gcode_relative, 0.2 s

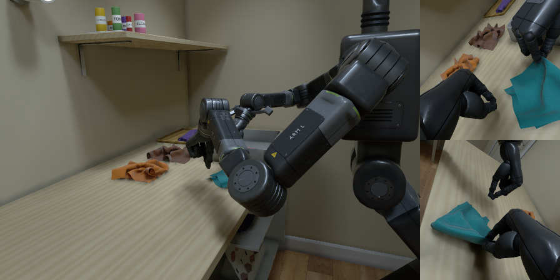R 421 -99 867, 2 10 -99, 48 87 10, 0, tips 15 38 125, 17 52 126, 7 45 63, -10 43 56, -22 42 51. L 461 42 877, -8 -12 -99, -84 54 0, 0, tips 13 -39 125, 17 -49 125, 6 -45 62, -10 -43 56, -22 -42 51. Base. Camera 84 926 1191, 37 -90 -24, -93 -38 -2

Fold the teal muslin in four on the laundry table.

T1 G91 G1 X1.1 Y1.5 Z2.7 A0.2 B0.5 C-1.2 S0.0
T2 G91 G1 X0.5 Y3.7 Z4.2
T2 M100 (thumb) -1.0 3.3 1.2
T2 M100 (index) -0.6 -4.3 1.0
T2 M100 (middle) 0.0 1.1 7.6
T2 M100 (ring) 0.1 2.6 5.6
T2 M100 (little) 0.8 2.1 5.6
